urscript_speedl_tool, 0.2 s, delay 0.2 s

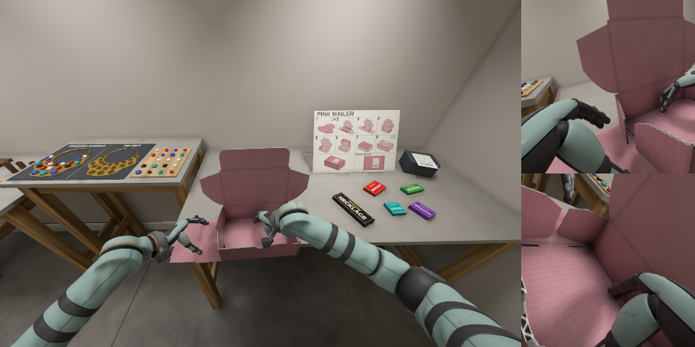R 10 531 345, -10 99 -1, -48 -4 88, 81, tips 13 -9 103, 18 89 104, 3 90 105. L -178 485 299, 63 76 15, 2 17 -98, 78, tips 13 7 104, 17 -82 106, 4 -85 105. Base. Camera 544, 0 62 78, 100 0 0

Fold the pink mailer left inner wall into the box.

speedl(in_tool([0.000, 0.000, 0.000, 0.00, 0.00, 0.00]), a=5) # right
rq_move(31) # right
set_thumb([0.000, 0.000, 0.000]) # right
set_index([0.000, 0.000, 0.000]) # right
set_middle([0.000, 0.000, 0.000]) # right
speedl(in_tool([-0.004, 0.085, -0.004, 0.30, -0.45, 0.88]), a=5) # left
rq_move(83) # left
set_thumb([0.000, 0.000, 0.000]) # left
set_index([0.001, -0.002, 0.001]) # left
set_middle([0.000, -0.013, 0.000]) # left
set_base([0.000, 0.000, 0.00])
